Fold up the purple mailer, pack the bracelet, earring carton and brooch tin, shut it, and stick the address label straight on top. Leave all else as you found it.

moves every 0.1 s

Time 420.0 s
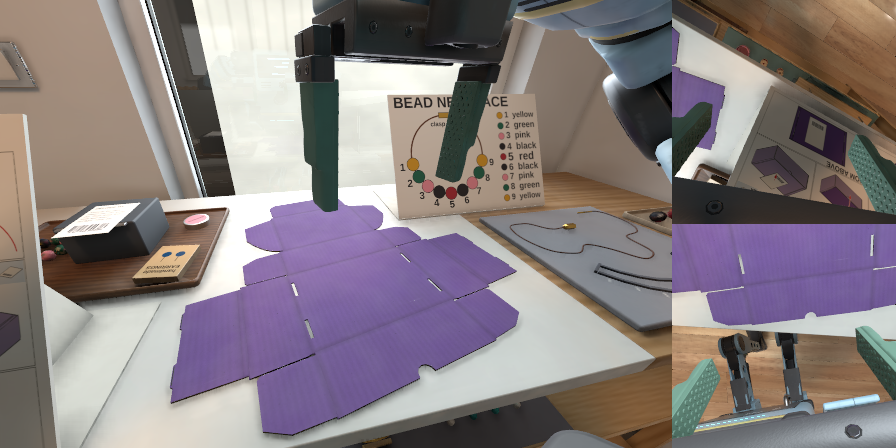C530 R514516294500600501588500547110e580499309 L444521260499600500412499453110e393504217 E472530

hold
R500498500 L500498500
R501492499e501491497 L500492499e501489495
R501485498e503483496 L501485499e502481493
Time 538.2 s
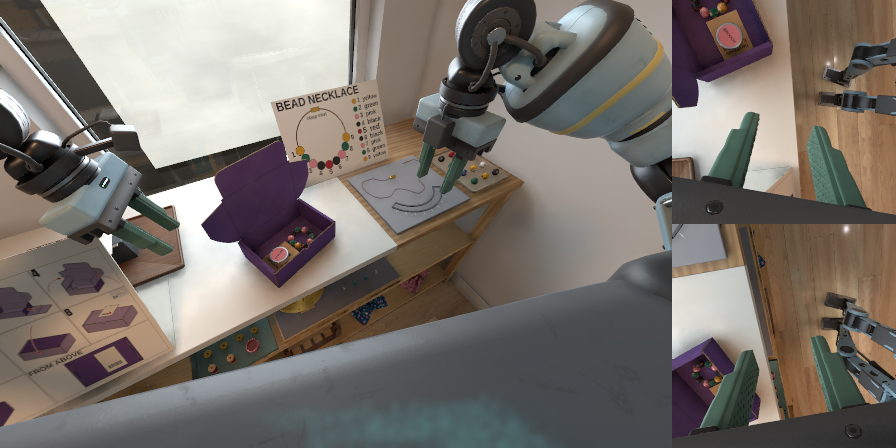C549 R546568336501600500554500416043e612542308 L436575311537593508522500402040e365534249 E487549

B499461538
B499460539
B499459540
B500459540
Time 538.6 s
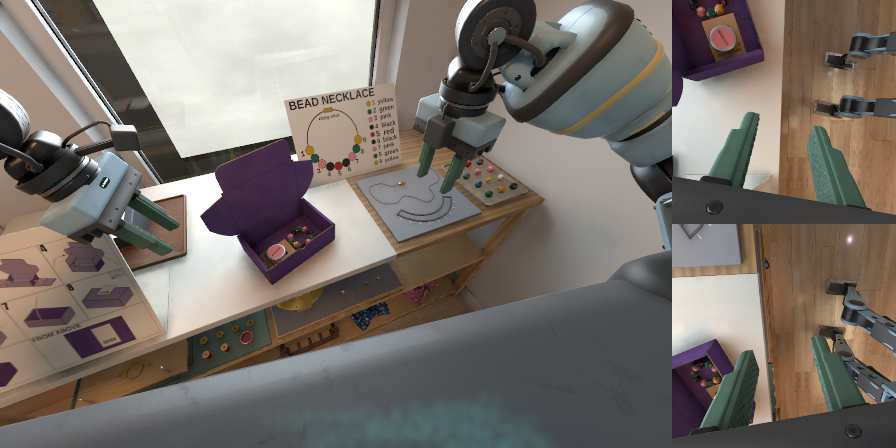C549 R546568336501600500554500416043e612542308 L436575311537593509522500402040e365534250 E487549

B500459540
B499459540
B499460539
B499460539
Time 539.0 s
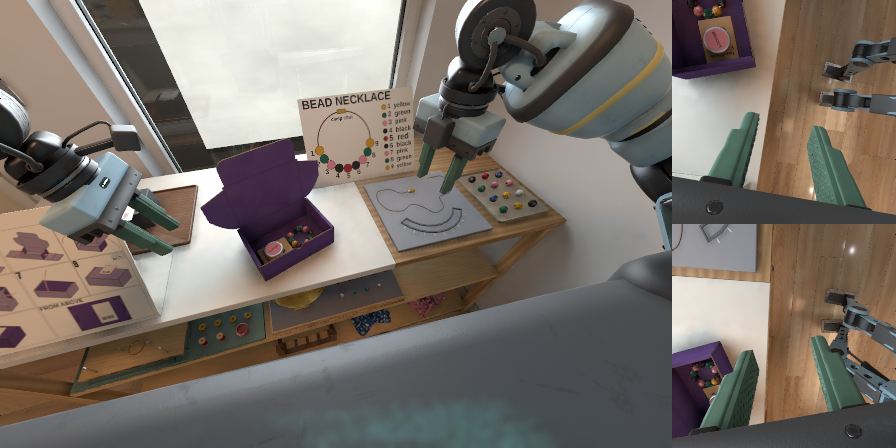C549 R546568336501600500554500416043e612542308 L436575311537593509522500402040e365534250 E487549

B500460538
B500461538
B499462537
B499463537
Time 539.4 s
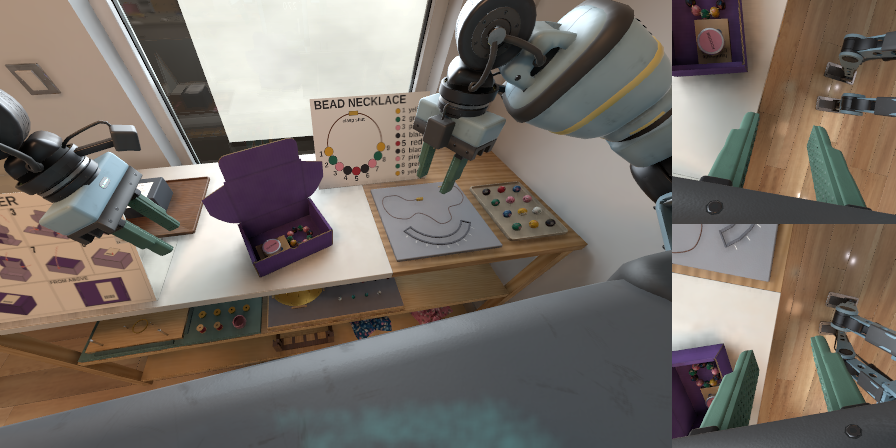C549 R546568336501600500554500416043e612542308 L436575311537593508522500402040e365534249 E487549

B499464535
B500464534
B500466533
B499468532
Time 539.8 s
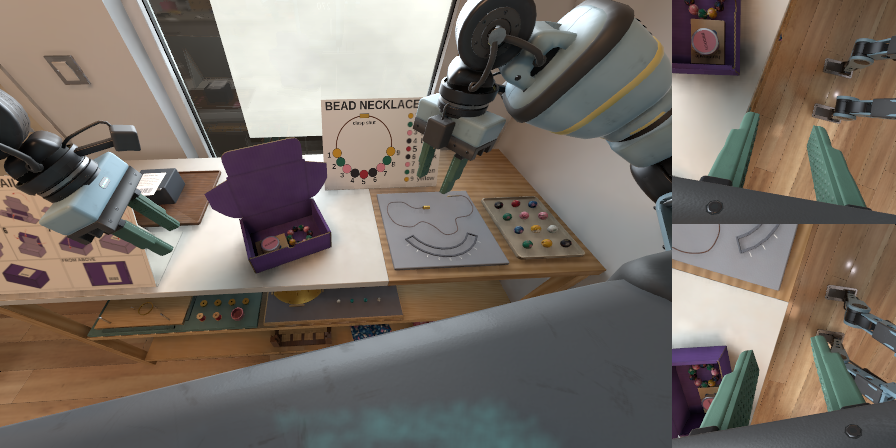C549 R546568336500600500554500416043e611542308 L436575311537593508522500402040e365534249 E487549

B499469530
B499471528
B499473526
B499475525
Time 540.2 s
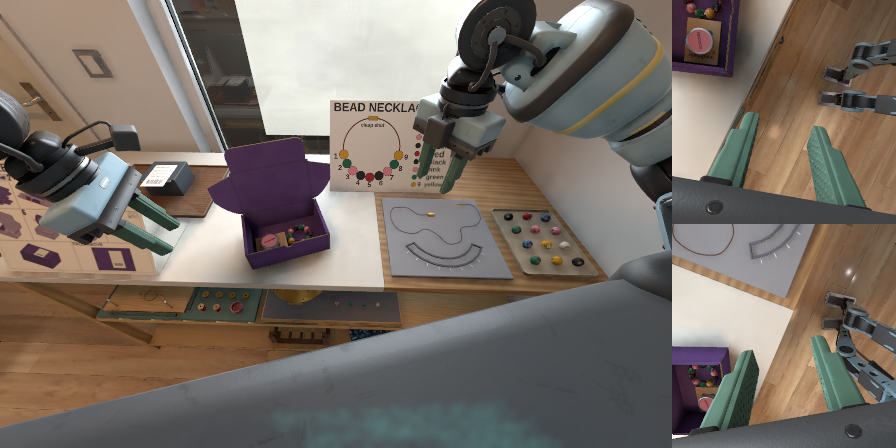C549 R546568336500600500554500416043e612542310 L436575311537593509522500402040e366534248 E487549

B500476523
B500478521
B499481519
B499483516
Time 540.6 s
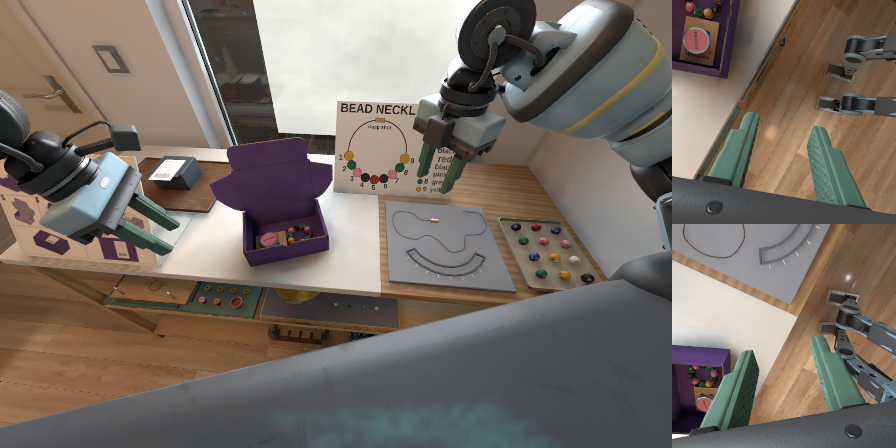C549 R546568336500600500554500416043e612542309 L436575311537593508522500402040e366534249 E487549

B499485514
B500488512
B500490510
B500492508
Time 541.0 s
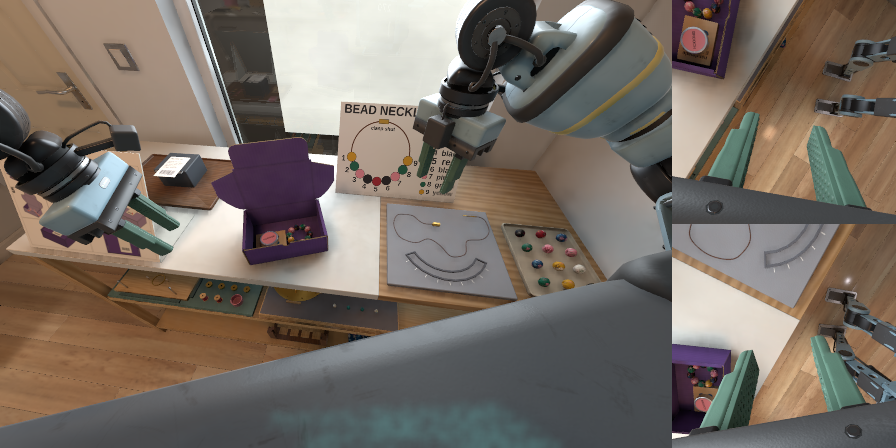C549 R546568336500600500554500416043e612542309 L436575311537593508522500402040e366534248 E487549

B499495505
hold
hold
hold
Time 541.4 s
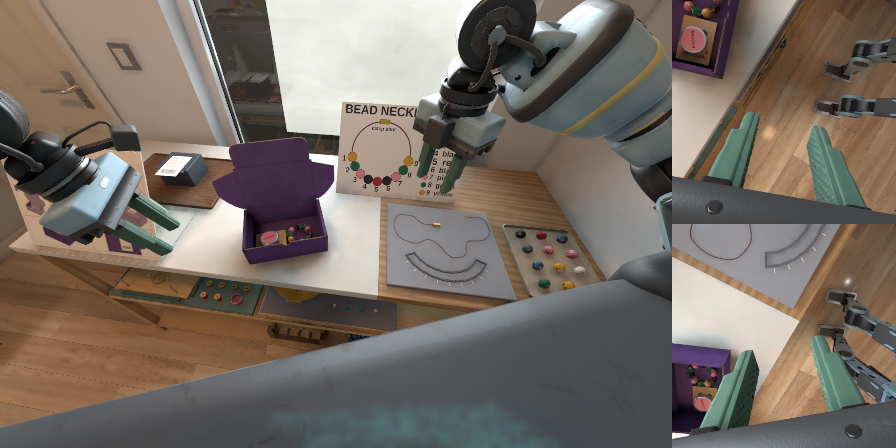C549 R546568336500600500554500416043e613542310 L436575311537593508522500402040e367534248 E487549

hold
hold
hold
hold
hold
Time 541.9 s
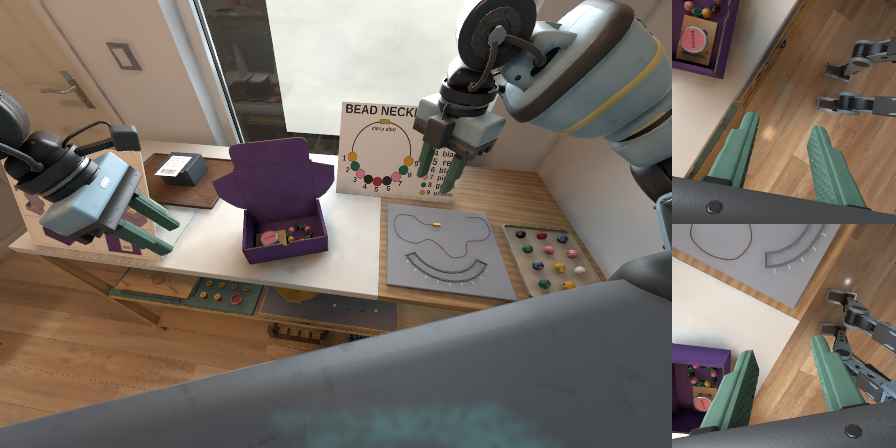C549 R546568336500600500554500416043e612542310 L436575311537593508522500402040e367534248 E487549

R500503500 L500503500e499506501
R500511501499500500500e498516505 L500510501499500500500e498520506
R500519501498500500500e497529510 L500519501498500500500e496535510
R499524501e497535513 L500525501e495543511
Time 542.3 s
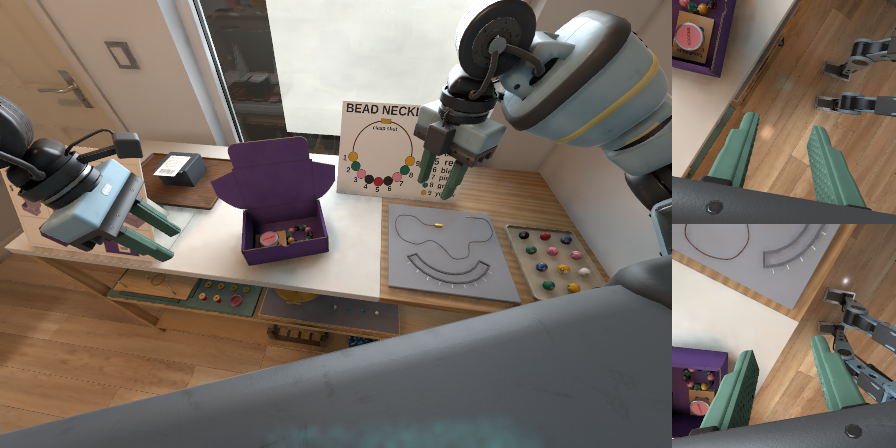C549 R546570334501600499554499416043e612546310 L437577309537593507522499402040e366540248 E487549

R499526501e499533511 L500527501e495546510
R500525500e501527508 L500525500e496543508
R501520499500500500500e502521507 L500521499e497537507
R501520499e501521506 L500520499e498535507
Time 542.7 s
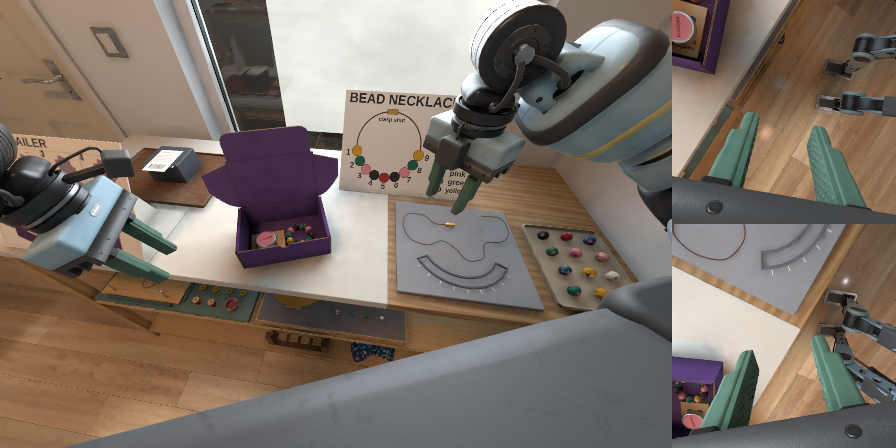C549 R548570325501600498554498416043e615548304 L439577300537593507522498402040e367547243 E487549

R500518500e501520506 L500518500e498532506
R500518500501500500500e501520505 L500518500e499532506
R500519499e501520504 L500518500e499531506
R500518499e501519504 L501518500e500530506
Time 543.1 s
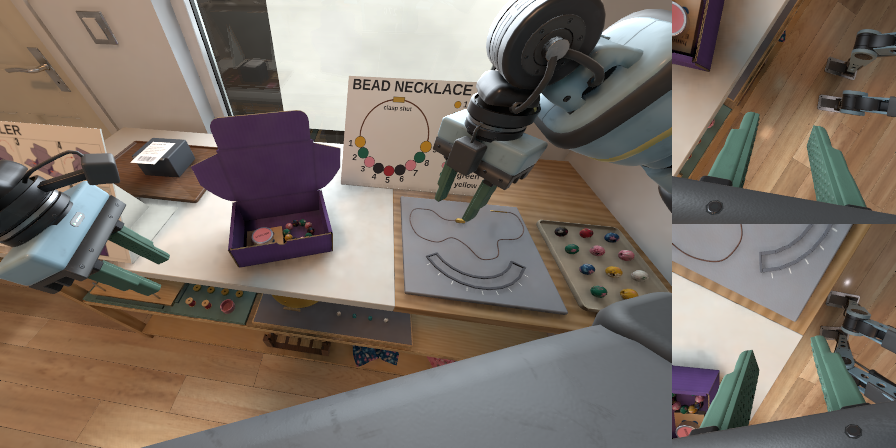C549 R550567319501600499554499416043e617544300 L440574294537593507522498402040e368549239 E487549

R500517500e500518504 L501517500501500500500e500529505
R500518500e501519503 L500518500e500531505
R500518500501500500500e500520503 L500518500e501532506
R500515500e500518503 L500515500e502530507
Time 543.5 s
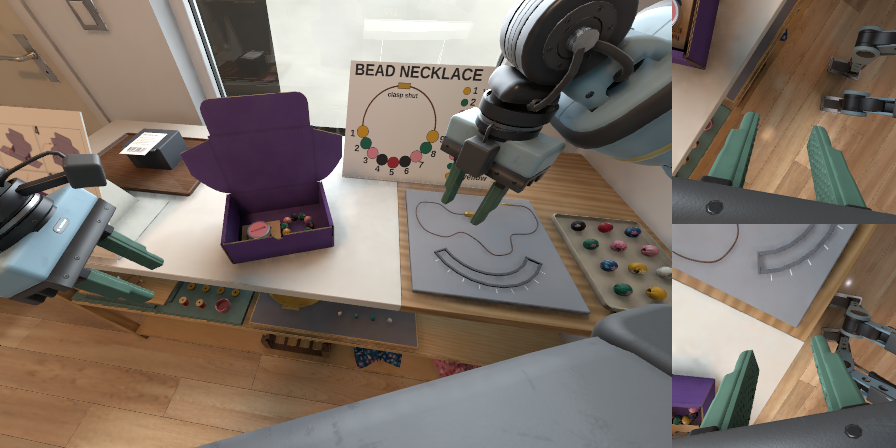C549 R550564315501600499554499416043e618543298 L441572290537593508522499402040e369552238 E487549

R500509500e499514503 L500509500501500500500e503526507
Le503517506
hold
R500500500
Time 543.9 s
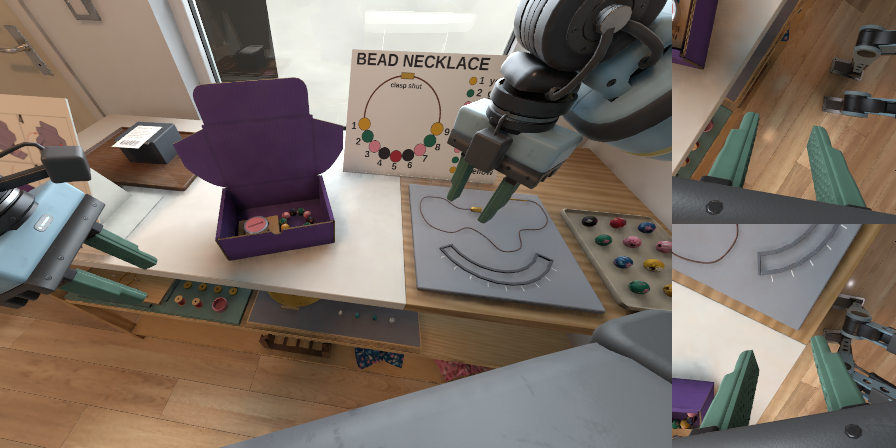C549 R551561313501600500554499416043e618541298 L442569288537593508522500402040e370554239 E487549

hold
hold
R486501519499506504500e495492504 L487497520499500502500
R473501539497511508500e487482509 L475492540499500504500
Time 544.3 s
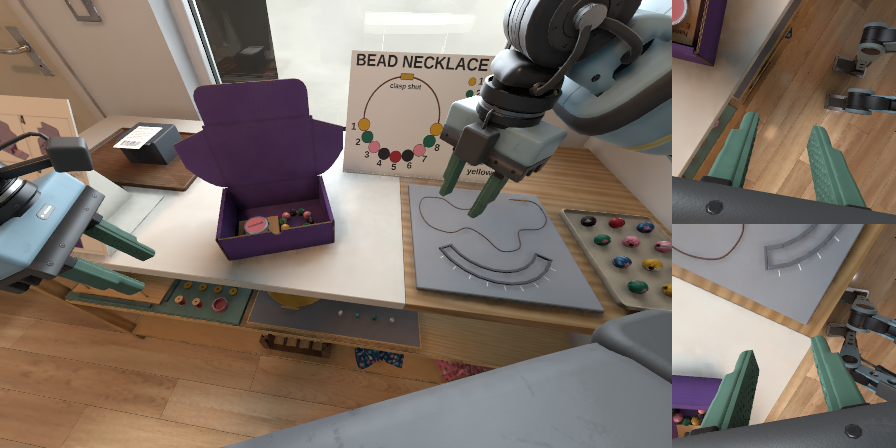C549 R547561319497600499549500413043e617540299 L438568294535593508522500402040e370554241 E487549

R467501548496513509500e481479512 L470491549499500504500e509487520
R467501548497513509497e477488514 L470492549499500504500e509481520
R467499547498513509500e472496516 L470491548499500504500e510475521
R468499547498513509500 L471491548499500505500e514476524
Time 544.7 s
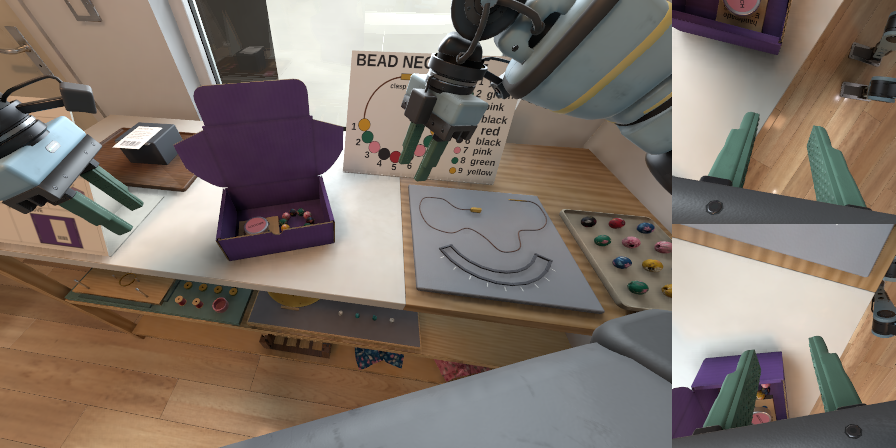C549 R535561336485599495535500406040e607535305 L427565312531595506522499402040e375547249 E487549

R469500547498511507500 L475492550e517477525
R472501546499508506500 L480493550e521479527
R474500545500505504500 L485495550
R476499544501503502500 L491497549501500499500
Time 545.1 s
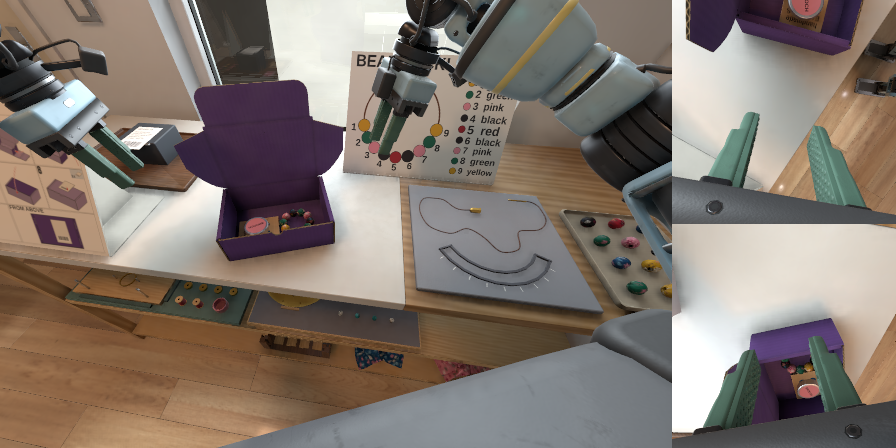C549 R521561358475597494522499402040e591534311 L417562336528596505522499402040e384539261 E487549

R478500540501502500500 L497500546502501498500
R481500536 L499500542502500497500
R486500527502500499500 L500500532
R493500514 L501499516
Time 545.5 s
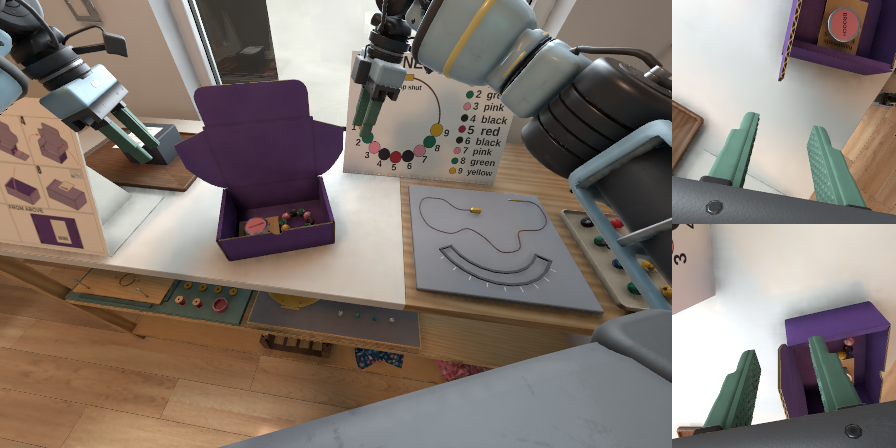C549 R514561371476597495521500402040e572530314 L416562351532595506522499402040e399534273 E487549

R498500504501500500500
R500500500 L500500500501500500500
hold
hold
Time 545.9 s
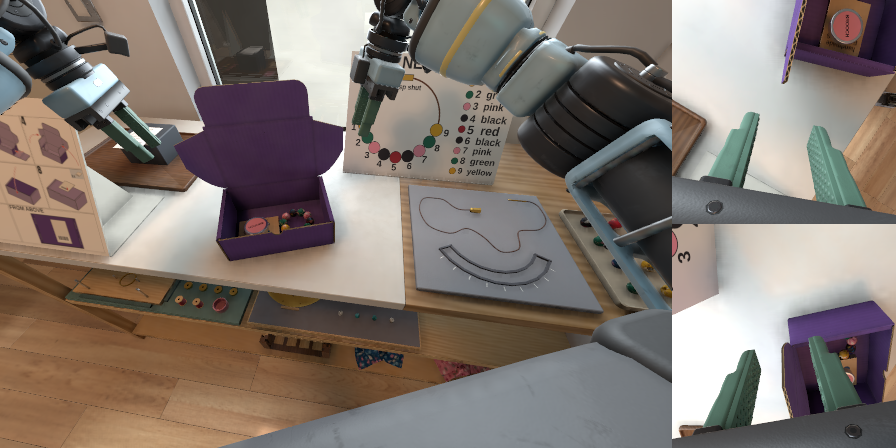C549 R514561372476597495521500402040e571530314 L416562351532595507522500402040e400533274 E487549

Le498495498
Le497490497
Le497488496
Le498488498
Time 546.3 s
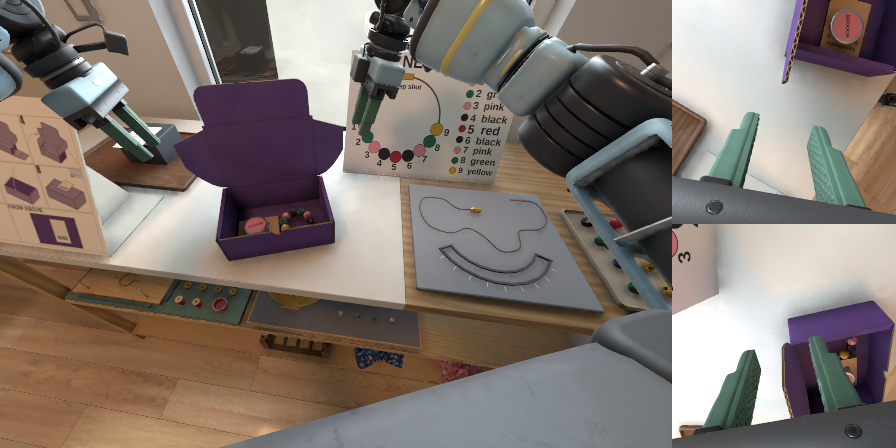C549 R514561371476597495521501402040e571530314 L416561351532595507522500402040e399530273 E487549

hold
Re500501500 Le500490498
hold
hold
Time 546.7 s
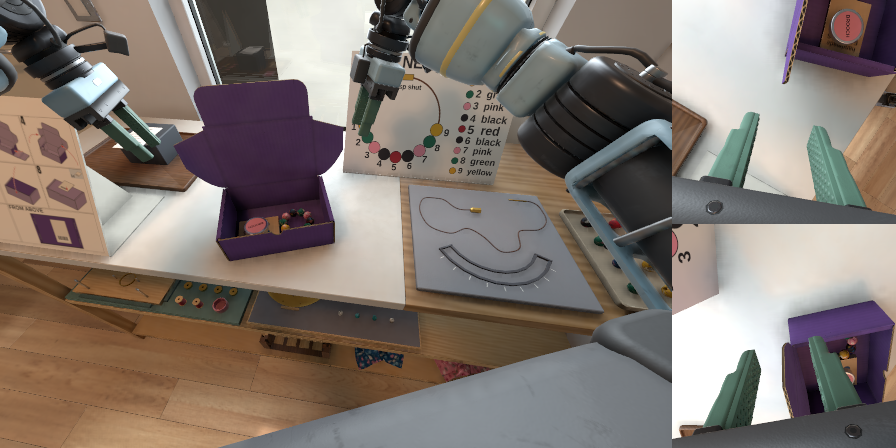C549 R514561371476597495521501402040e571530314 L416561351532595507522500402040e399526272 E487549

hold
hold
R488502498500500500497 L512502503500500500497
R476505495500500500494 L523504505500500500494
R473506494 L527506505
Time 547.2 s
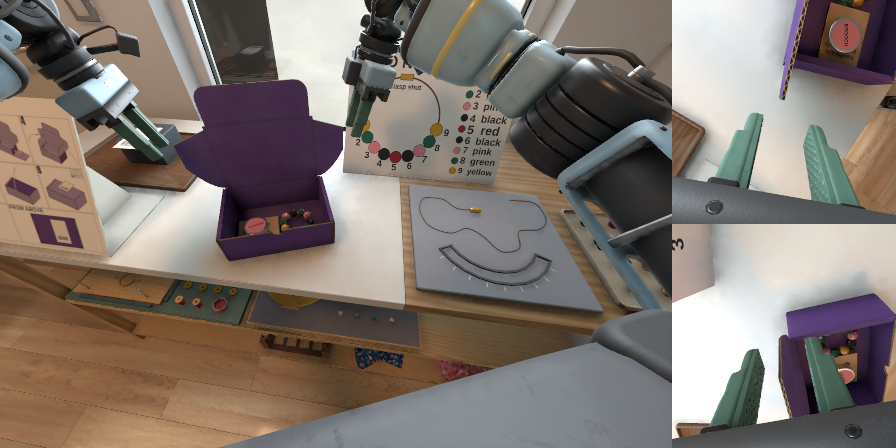C549 R509562370476597495521500402034e568531314 L421562353532595507522500402034e400526273 E487549

R478505495 L522505505
R487502497 L513503503
R495501499 L505501501
L500500500501500500500
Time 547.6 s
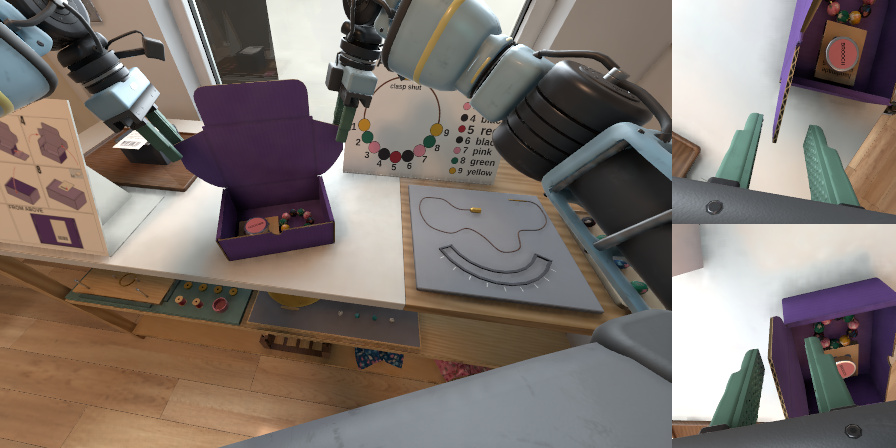C549 R503564369476597495521500402034e564531314 L427563354532595507522500402034e403527275 E487549

R500500500501500500466 L500500500501500500466
L499500500500500500500
R501500500500500500500
hold
